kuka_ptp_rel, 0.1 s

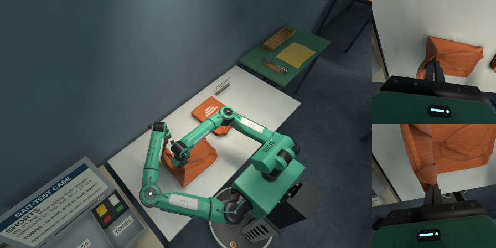R joints 100 -14 -83 77 -81 96 94, 458 239 1080, 0 0 -100, -3 -100 0, 3. L joints 106 40 -97 89 -78 94 47, 640 233 1081, 1 0 -100, -4 -100 0, 3. Torso joints 616. Base. Camera 47 514 2240, 44 -36 -82, -67 -74 -4

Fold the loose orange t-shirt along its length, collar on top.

R: PTP_REL {A1 -0.28, A2 0.87, A3 0.01, A4 1.19, A5 -0.13, A6 -0.41, A7 0.31}
R: GRIP(1.1)
L: PTP_REL {A1 -0.11, A2 -0.62, A3 -0.15, A4 -0.04, A5 -0.22, A6 0.04, A7 0.50}
L: GRIP(0.5)
